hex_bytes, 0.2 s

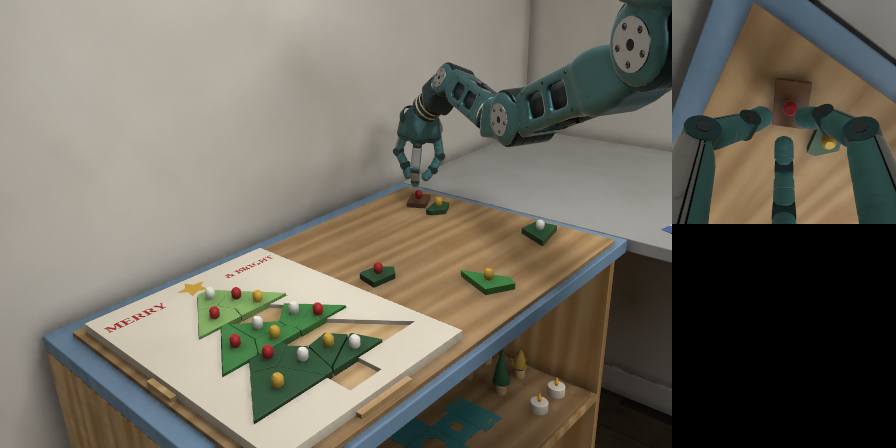R 148 490 1415, -6 98 17, 73 16 -67, 24, tips 0 -21 153, 17 10 152, -17 10 153. Base. Camera 566, -2 39 92, 100 6 0

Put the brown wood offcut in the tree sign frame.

83280C8237F080D82CD54800800800800800800800800800800800800
